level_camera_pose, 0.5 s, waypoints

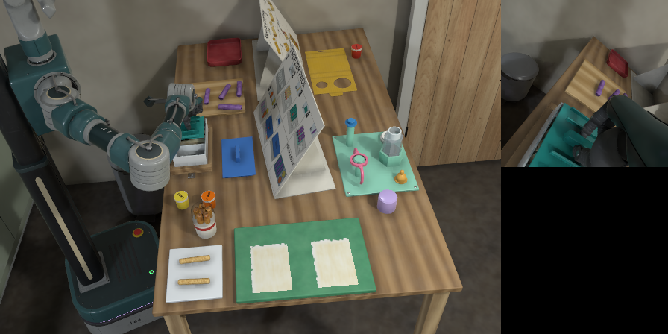R -293 1097 1315, 0 100 1, -4 -1 100, 2, tips 15 34 124, 16 56 126, 6 45 63, -10 43 56, -22 42 51. Base. Camera 1995, -6 71 71, 100 8 0
R427774579500600501496499600002t500500500i500500500m500500500r500500500l500500500 B500500500

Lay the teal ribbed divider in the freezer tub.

R427779579500600501496499600000t502514496i502486495m500499500r500499500l501499501
